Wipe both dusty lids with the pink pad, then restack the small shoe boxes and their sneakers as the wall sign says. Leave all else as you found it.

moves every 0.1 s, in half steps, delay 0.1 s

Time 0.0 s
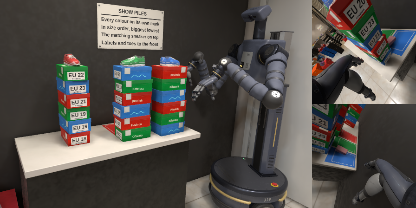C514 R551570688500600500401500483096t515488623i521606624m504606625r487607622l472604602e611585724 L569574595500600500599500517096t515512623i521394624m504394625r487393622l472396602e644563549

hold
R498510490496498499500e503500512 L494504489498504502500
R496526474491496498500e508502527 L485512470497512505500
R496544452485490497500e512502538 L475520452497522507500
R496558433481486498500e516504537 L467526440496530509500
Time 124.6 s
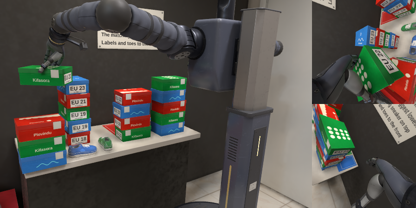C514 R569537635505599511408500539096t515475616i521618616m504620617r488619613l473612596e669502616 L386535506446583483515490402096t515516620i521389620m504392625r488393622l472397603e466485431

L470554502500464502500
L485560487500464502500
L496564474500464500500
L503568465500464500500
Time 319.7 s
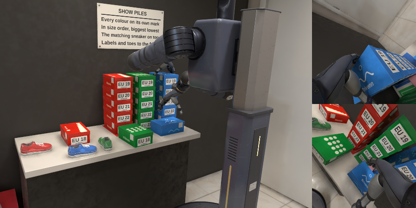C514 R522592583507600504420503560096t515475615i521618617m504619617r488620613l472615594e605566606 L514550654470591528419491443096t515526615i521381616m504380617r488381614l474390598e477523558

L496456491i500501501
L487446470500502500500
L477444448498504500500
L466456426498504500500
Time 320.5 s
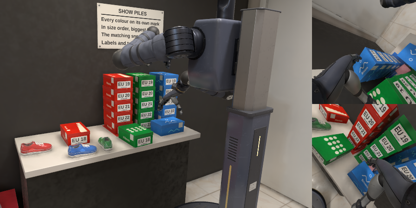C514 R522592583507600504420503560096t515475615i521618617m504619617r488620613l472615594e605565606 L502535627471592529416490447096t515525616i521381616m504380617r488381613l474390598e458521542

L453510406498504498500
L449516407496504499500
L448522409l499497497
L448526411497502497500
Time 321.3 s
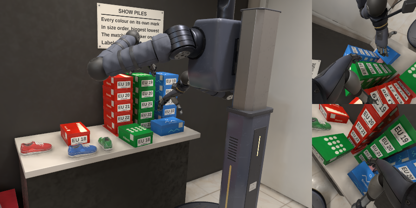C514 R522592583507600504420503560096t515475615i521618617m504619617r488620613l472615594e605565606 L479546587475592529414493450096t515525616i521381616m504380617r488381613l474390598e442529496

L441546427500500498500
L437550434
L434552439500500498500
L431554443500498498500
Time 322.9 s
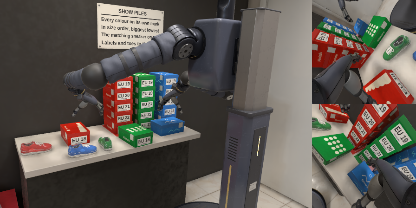C514 R522592583507600504420503560096t515475615i521618617m504619617r488620613l472615594e605565606 L410597561473592530416493446096t515525616i521381616m504380617r488381613l473389598e446534475

L422550519499496506500
L442536517
L464522512
L481510506
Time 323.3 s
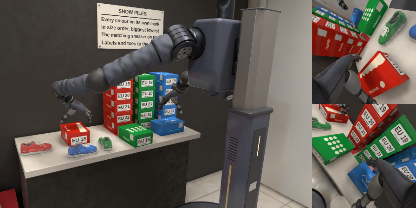C514 R522592583507600504420503560096t515475615i521618617m504619617r488620613l472615594e605565606 L397605564471591529417491444096t515525616i521381616m504380617r488381613l473389597e446538491

hold
Ll499497497
hold
L500502500
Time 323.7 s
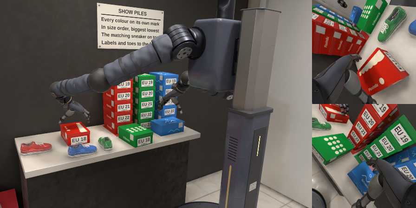C514 R522592583507600504420503560096t515475615i521618617m504619617r488620613l472615594e605565606 L396606564470591529417491444096t515525616i521381616m504380617r488381613l473389597e446538492

L500522500
L500542500t500498501i500505503m500505503r500503502l499506504
L500544500t500495503r500504503l499510507
L500536500t500495503i500505503m500505503
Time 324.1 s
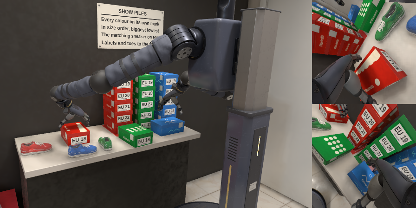C514 R522592583507600504420503560096t515475615i521618617m504619617r488620613l472615594e605565606 L396613564471591529417491444096t515523617i521385618m504384620r488383615l473396602e448540496

L500526500t500495502i500504503m500505503r500504503l499504503
L500516500i500504503m500504503r500504503l500504502
L500508500t500499501i500499500m500504503r500504503
L500506498t500502499m500505503r500505503l500501501
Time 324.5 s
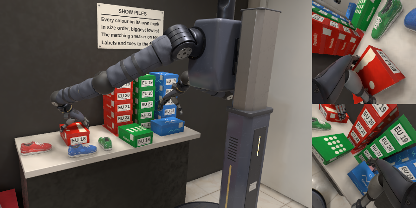C514 R522592583507600504420503560096t515475615i521618617m504619617r488620613l472615594e605565606 L396616564470591529417491444096t515520618i521386620m504389623r488388619l473402605e449541500

Lm500506502r500505503l500501501
Lm500506502r500506502l500503501
Lt501497501i500506502m500501500r500505501l499495497
Lt501490504i500509504m500501500
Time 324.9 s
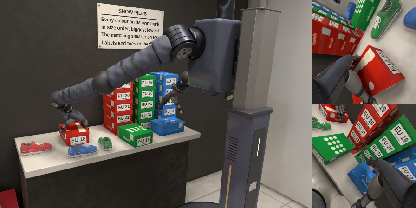C514 R522592583507600504420503560096t515475615i521618617m504619617r488620613l472615594e605565606 L396617564470591529417491444096t515522617i521386620m504393625r488394621l472403606e449542500

L500498500t500483506i500510504m500503500r500503501
L500492500t500483505i500509503m500506501r500504501
L502482502r500505501
L503458505t499487503i500510504m500507501
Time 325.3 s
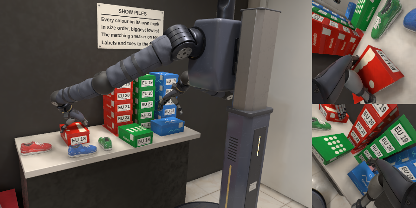C514 R522592583508600504420503560096t515475615i521618617m504619617r488620613l472615594e605565606 L396615564470591528417490444096t517516621i521388620m504392625r488393621l472397603e449541498

L504434509t497489502m500508501r500507502
L509414514e483470459
L512402518502498500500t495489502e481464461
L513398522e484464471
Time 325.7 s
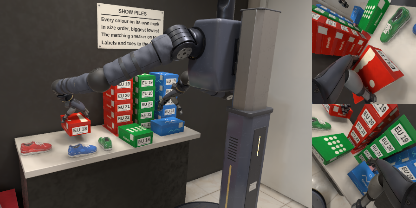C514 R522592583508600504420503560096t515475615i521618617m504619617r488620613l472615594e605566606 L398598567470591529418491444096t517516621i521387620m504393625r488394621l472397603e445535489

L515398523e486466483
L517400523e488468490
L517400523500500500500e487468499
L518402525t495490502e488468503
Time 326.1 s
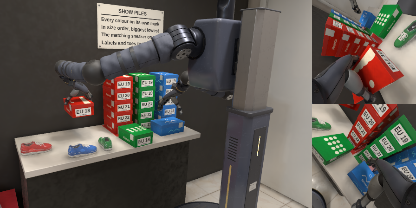C514 R522592583507600504420503560096t515475615i521618617m504619617r488620613l472615594e605565606 L401575572470591529418491443096t516516621i521387620m504393625r488393621l472397603e442528486

L520402526
L524402528
L529404529500502500500
L533408532
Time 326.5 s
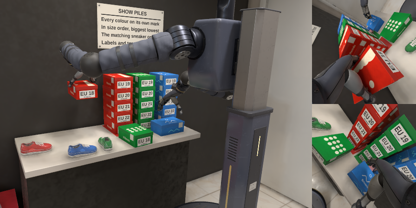C514 R522592583508600504420503560096t515475615i521618617m504619617r488620613l472615594e605566606 L407551579470591529418490444096t514517621i521387621m504393625r488393621l472397603e440522489

L538410535500502500500
L545416539
L553424546
L564438550e498478537
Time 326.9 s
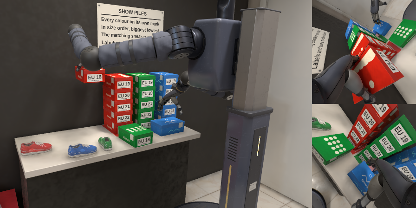C514 R522592583508600504420503560096t515475615i521618617m504619617r488620613l472615594e605566606 L418534589470591529417491445096t514517621i521388621m504393625r488393621l472397603e439517497

L571450554e500480539
L576466557
L582480558500498500500t497490501m501508501
L582494558
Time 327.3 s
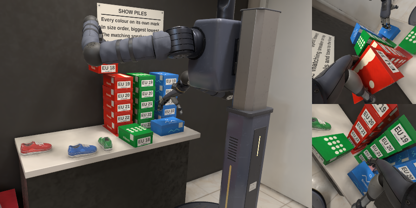C514 R522592583508600504420503560096t515475615i521618617m504619617r488620613l472615594e605566606 L433528600470591528418490444096t514516621i521387621m504393625r488393621l472397603e440514506

L578504557502498500500
L560514542
L538520525502498500500
L517514511
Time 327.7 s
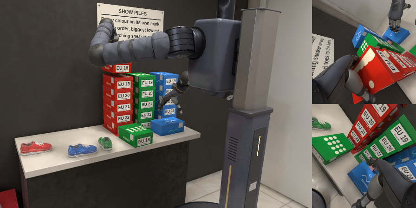C514 R522592583507600504420503560096t515475615i521618617m504619617r488620613l472615594e605566606 L447531610469591529419491442096t514516620i521388621m505393625r488394622l472397603e442517514

L504504501
hold
hold
L500508498
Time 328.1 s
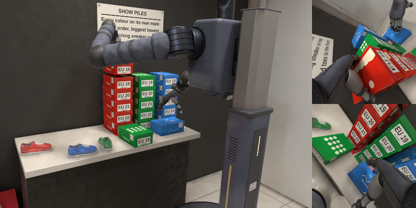C514 R522592583507600504420503560096t515475615i521618617m504619617r488620613l472615594e605566606 L447531610469591529419491442096t514516620i521388621m505393625r488394622l472397603e442517514

L499518496t498494501i499507502m500506501r500505501l501501501
L499516496t499498501i500502501m500502501r500502501l500500501
L500508500t500501500i500499500m500499500r500499500l500499499
L502506500t500502499i500497499m500498499r500498499l500498498
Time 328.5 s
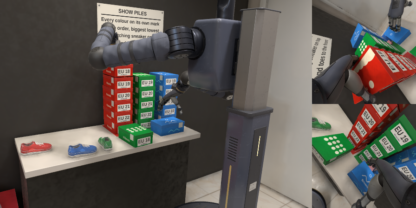C514 R522592583508600504420503560096t515475615i521618617m504619617r488620613l472615594e605566606 L446535609469591529419491442096t515518620i521385620m505392625r488393622l472398604e442519513

L502504500t501502498i500498498m500497497r500497498l500498498
Lt504503498i500497498m500496497r500496498l500497498
Lt501506497i500495496m500490494r500492495l499490493
Lt498506497i500497497r500492495l500489493
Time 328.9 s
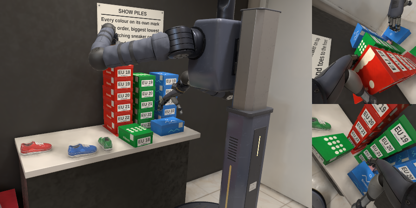C514 R522592583507600504420503560096t515475615i521618617m504619617r488620613l472615594e605566606 L447535609469591529419491442096t518522617i521382617m505387621r488388619l473397603e442519512

Lt497503498i500499499r500492495l499487491
R498498500 L500496500
R487494499500494500500 L500474500
R474488495502486498500 L497452497498500500500i500501500l499497498
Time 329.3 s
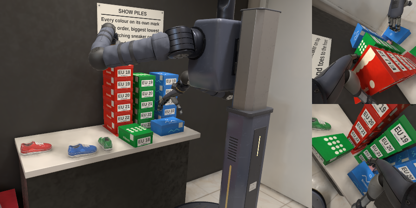C514 R521592583507600504419503559096t515475615i521618617m504619617r488620613l472615594e604565607 L447533609469591529419491442096t515525615i521380616m505381618r488380614l472386595e442518513

R461482492501476494500 L484442483496496499500
R453480492502468491500 L469444468494492499500
R452482494503466493500 L446462450494488499500e487470466
R454484494503466495500 L429480435494482499500
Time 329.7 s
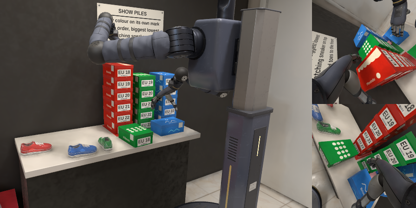C514 R512588581511599508409507540096t515475615i521618617m504619617r488620613l472615594e594561609 L440522603468592524422489438096t515525615i521381616m505381618r488380614l471384593e440511511

R460486494505466495500 L419492429496476499500
R464490495505466495500 L416500434499472496500
R467496497503466497500 L421518439501470494500
R467498497504466499500 L431540445501468494500
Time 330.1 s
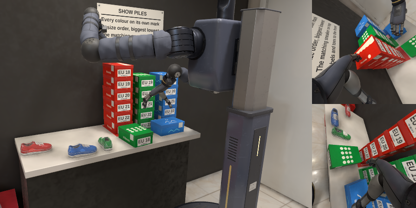C514 R503586581512598515402510515096t515475615i521618617m504619617r488620613l472615594e587556612 L422522587467593516436490424096t515525615i521381616m505381618r488380614l471384593e438511497

R471502496506466499500 L449566454501470496500
R472508496508466498500e484478512 L469588462499474494500
R472514494508466500500e486482509 L485600468497480495500
R472518492507468503500e487488505 L495604475497484495500
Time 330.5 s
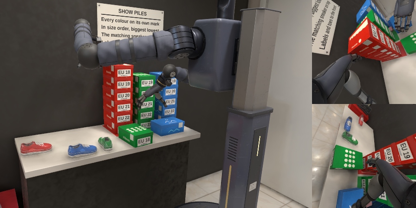C514 R496587580508597523401511489096t515475615i521618617m504619617r488620613l472615594e583552614 L414541578469595508452492412096t515525615i521381616m505381618r488380614l471384593e439517484

R470522486507468503500 L502606479494486493500
R470528482509466504500 L507602484494488493500
R466536477511466504500 L510582488497492497500
R461540472511468506500 L508558490498496498500e505508485
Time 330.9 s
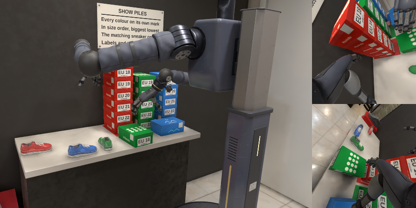C514 R487595575498595532408511462096t515475615i521618617m504619617r488620613l472615594e579551612 L415564574473596502460491409096t515525615i521381616m505381618r488380614l471384593e441522478

R455544463512470508500 L505530495
R455548461512472510500
R462540465510476508500
R472530473506484507500
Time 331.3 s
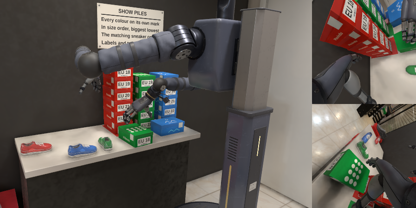C514 R478604568486591538417510445096t515475615i521618617m504619617r488620613l472615594e572552606 L415566573473596502460490409096t515525615i521381616m505381618r488380614l471384593e442522477

R484516485503492503500
hold
hold
hold
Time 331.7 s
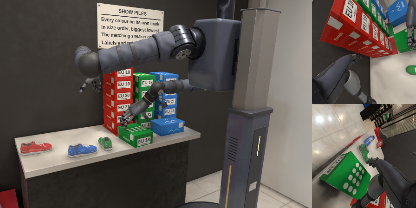C514 R476605566484591539418510443096t515475615i521618617m504619617r488620613l472615594e570553605 L415566573473596502460490409096t515525615i521381616m505381618r488380614l471384593e442522477

R500522498
R500544498t500502502i500495503m500496503r500497503l500496503
R500546498t500505503m500495503r500496503l500495504
R502538500i500495503m500495503r500495503l500495504
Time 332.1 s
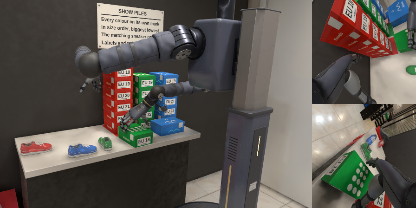C514 R476613566484591539418510444096t515477617i521615619m504616619r488617616l473610598e571555602 L415566573473596502460490409096t515525615i521381616m505381618r488380614l471384593e442522477

R502526500i500496503m500495503r500494503l499492505
R500516500t500502501i500501500m500496503r500495503l499493505
R500510500t500501501m500496503r500496503
Rt501498499m500495503r500496503l500496502
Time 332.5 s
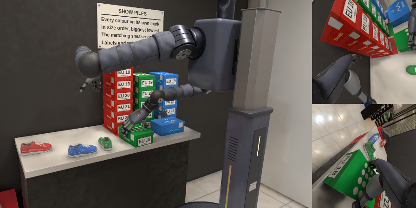C514 R476617566484591539418510444096t514479618i521615619m504611623r488611619l472601604e571557601 L415566573473596502460490409096t515525615i521381616m505381618r488380614l471384593e442522477

Rm500495503r500495502l500498501
Rm500494502r500494502l500501500
Rm500494500r500495501
Rt500506503i500495502m500498500r500498500l500503498
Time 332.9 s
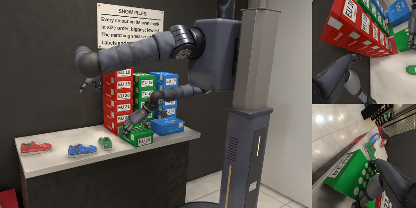C514 R476617566484591539418510443096t515477617i521615619m504606625r488606622l472600604e571557601 L415566573473596502460490409096t515525615i521381616m505381618r488380614l471384593e442522477

R502498502t500514505i500491503m500498500r500499500
R502488502t500519506i500489504m500496501r500497501
R502476502t500515504i500492503m500493501r500495501
R505452505t497511503i500492503m500491501r500493502
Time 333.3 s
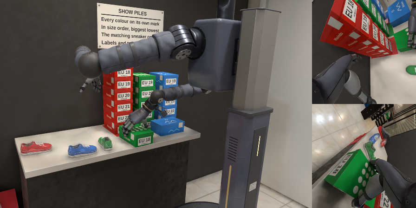C514 R477615566484591539418510443096t517485621i521612620m504608625r488607621l473600605e571556602 L415566573473596502460490409096t515525615i521381616m505381618r488380614l471384593e442522477

R514428507t496509502i500491503m500490501e505474534
R521410512t495509502e507466541
R524402515e509464543
R526398517e509460541
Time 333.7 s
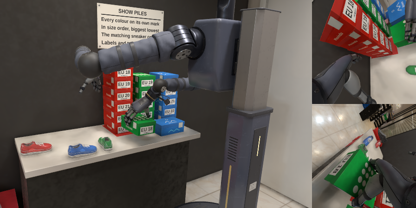C514 R481596569484591539418509443096t516483621i521610621m504607625r488606621l473600605e573550610 L415566573473596502460490409096t515525615i521381616m505381618r488380614l471384593e442522477

R528398516e506458540 L500500500
R529400518e506458536
R527400521t495509502i500493503e505456534
R527398519500502500500e503452532
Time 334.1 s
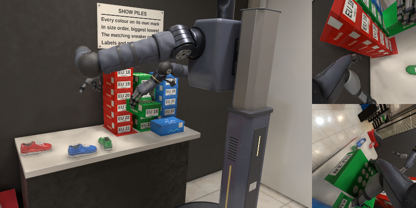C514 R487571574484591539418509444096t516483621i521611621m504607625r488606621l473600605e575540618 L415566573473596502460490409096t515525615i521381616m505381618r488380614l471384593e442522477

R529400520
R531400522
R531400522500502498500
R532402526500506498500
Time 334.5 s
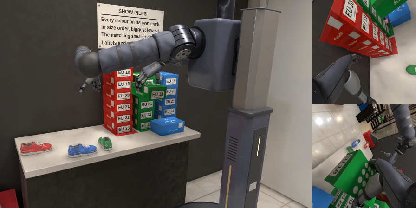C514 R493552578484591539417509444096t515483620i521611621m504607625r488606621l473600605e576530625 L415566573473596502460490409096t515525615i521381616m505381618r488380614l471384593e442522477

R531404530500506500500
R529410539500508500500t495509501m501491501r501494502
R523420550500510500500
R506440566500508500500
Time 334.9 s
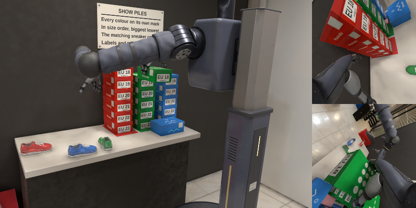C514 R500532586486591540414509449096t514483620i521611621m504607625r488606622l473600604e579519630 L415566573473596502460491409096t515525615i521381616m505381618r488380614l471384593e442522477

R487462581500506498500
R468478589500504500500t498507502m500491502
R456490591
R448496591500498500500
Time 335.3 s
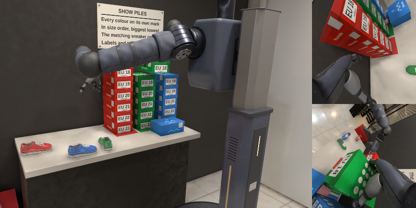C514 R494527606488591540413509452096t514482620i521610621m504606626r488606622l473600604e582515632 L415566573473596502460490409096t515525615i521381616m505381618r488380614l471384593e442522477

R446502589
R445506586502496502500
R447512579502496502500
R460518560
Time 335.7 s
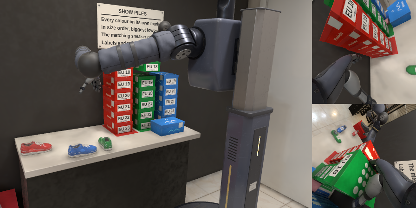C514 R480529627487591539414509450096t514482620i521610621m504606626r488606622l473600604e578514630 L415566573473596502460490409096t515525615i521381616m505381618r488380614l471384593e442522477

R473520538500498502500
R487512517
hold
R502498500
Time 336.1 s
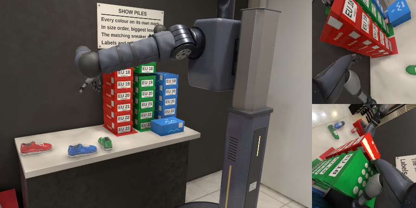C514 R478532630486591539414509449096t514482620i521610621m504606626r488606622l473601604e576514629 L415566573473596502460490409096t515525615i521381616m505381618r488380614l471384593e442522477

Rt499508502i499494502r500495501
R502500500
R502508500
R502516500500498500500t498507502i500496502m500493501r500496501l500502499
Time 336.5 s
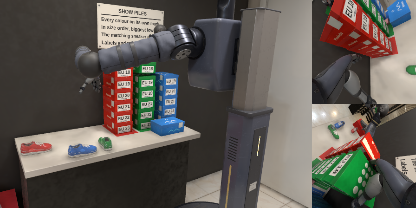C514 R478532630486591539414509449096t516482620i520610621m504606626r488606622l473601604e577515630 L415566573473596502460490409096t515525615i521381616m505381618r488380614l471384593e442522477

R502514500t499502501i500499501m500498501r500499500l500501500
R502508500t499499500i500501500m500501500r500501500
R502504498t499498499i500501499m500502499r500502499l500501500
R500504498t499498498i500501498m500503498r500503498l500502499
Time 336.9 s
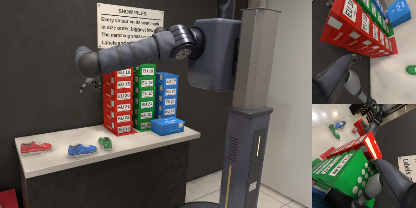C514 R478535630486591539415509448096t516479619i521613620m504608625r488607621l473602604e577517630 L415566573473596502460490409096t515525615i521381616m505381618r488380614l471384593e442522477

Rt499497497i500502497m500504497r500504497l500503498
Rt500495496i500508495m500510493r500511493l499512491
Rt499497498i500506497r500509495l500511492
Rt500499499i500502500r500507496
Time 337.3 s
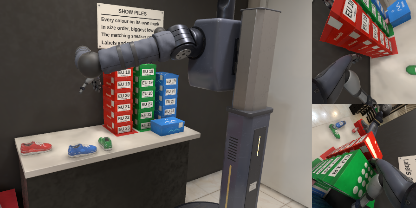C514 R478535630486591539415509448096t515474616i521619615m504617619r488617615l473609599e577517629 L415566573473596502460490409096t515525615i521381616m505381618r488380614l471384593e442522477

R502496500i500499501 L503500497
R504476501m500501499l499504497 L515510484498496500500
R509454502r500501499 L530520469496494501500
R526444507500504500500l499504497 L550532455492490502500
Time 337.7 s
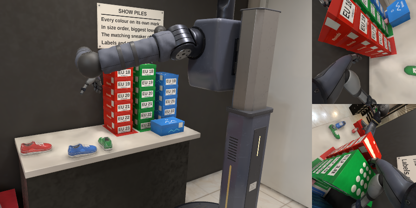C514 R480529631486591539415509449096t515475616i521618616m504619617r488620614l472615595e577514630 L420569569472596499464488408096t515525615i521381616m505381618r488380614l471384593e442522473

R550446512500508500500 L564540445492486502500
R576460519502510502500e561488526 L577544447492482502500
R593476525500510502500e580496528 L584542455492480502500
R602492527500512500500 L587540467496478501500
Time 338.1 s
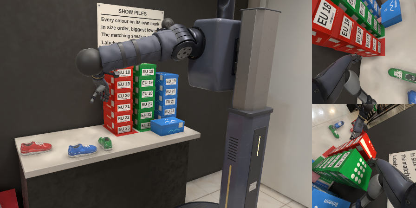C514 R494521634487590541411508454096t515475616i521618616m504620617r488620613l472615594e589511635 L435578558472595490475483405096t515525615i521381616m505381618r488380614l471384593e445518462

R602502527500512500500 L585536478498476498500
R600510526498510500500 L588534489498474498500
R599518524498510500500 L590532501500472500500
R597526524498508500500 L595530512502470500500
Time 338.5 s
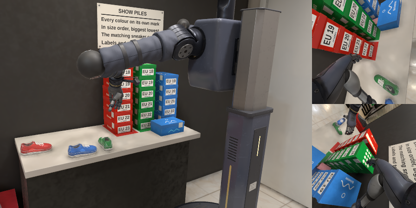C514 R517523640490590542408507462096t515475616i521618616m504620617r488620613l472615594e611515637 L454586555474595484494482402096t515525615i521381616m505381618r488380614l471384593e446523463

R597530524496508501500 L595528525504470499500
R597534522496508499500 L593524535506470501500
R594538521496506499500 L591522542506470501500
R593542523496508501500 L589520551505472503500e540594592
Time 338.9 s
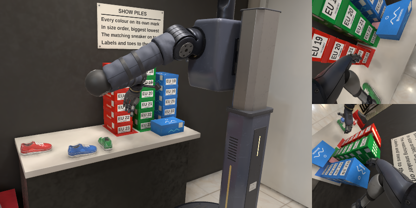C514 R539531645492591540406506467096t515475616i521618616m504620617r488620613l472615594e634519633 L475592562478596482517486402096t515525615i521381616m505381618r488380614l471384593e451543476

R593542523496508501500 L586520555505474503500e550586600
R593542523496510499500 L583520562505474503500e558578600
R591542523498510498500 L579520565505476503500
R591542521498510500500 L576518568505478503500
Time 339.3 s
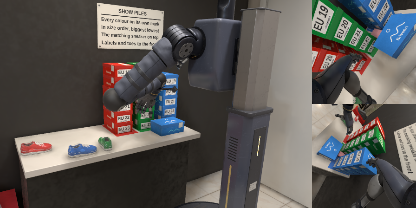C514 R559540650494592538404505474096t515475616i521618616m504620617r488620613l472615594e658517623 L494596576480596482537490408096t515525615i521381616m505381618r488380614l471384593e464560498

R586540520498512500500 L574520570504480501500
R569532518498510498500 L571520575502482502500
R550522514498506498500 L568520577502484502500e572518589
R524512509500504500500 L566522578502486502500e571508581
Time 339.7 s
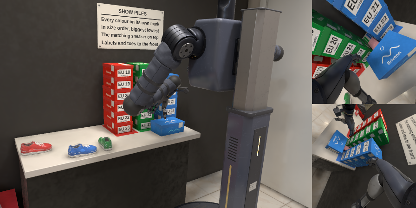C514 R575547654497593537402505480096t515475616i521618616m504620617r488620613l472615594e672507613 L510601592481596481550493414096t515525615i521381616m505381618r488380614l471384593e481568519

R507504503 L561522575502488502500e571502573
L548518559500492500500
L532512542500494500500
L515506521
